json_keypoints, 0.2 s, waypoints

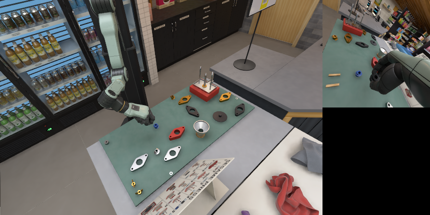R 561 55 979, 0 9 -100, 26 96 9, 22, tips 20 34 149, 31 75 150, 8 75 149, -14 52 67. Base. Camera 1157 55 1685, -68 12 -72, 27 96 -10
{"arm": {"points": [561.2, 44.4, 1098.3, 555.3, 35.1, 977.0, 566.3, 75.2, 980.5], "thumb": [19.5, 34.3, 148.6], "index": [30.6, 74.9, 149.8], "middle": [8.1, 75.4, 149.3], "ring": [-13.6, 52.1, 66.9]}, "base": [0.0, 0.0, 0.000]}

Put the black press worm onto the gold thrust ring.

{"arm": {"points": [541.6, 89.4, 1109.1, 537.3, 88.2, 988.4, 541.4, 114.7, 991.0], "thumb": [20.6, 45.9, 145.6], "index": [29.6, 69.0, 148.3], "middle": [8.0, 70.9, 147.6], "ring": [-13.6, 52.2, 66.9]}, "base": [0.1, 0.0, 0.000]}
